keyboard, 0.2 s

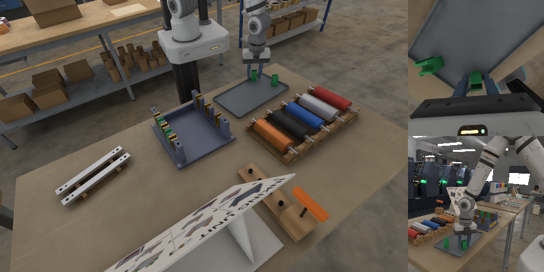R 181 522 841, 0 100 0, -100 0 10, 36. Base. Camera 552, -7 73 68, 100 9 0

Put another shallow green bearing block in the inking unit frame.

> f1 x36
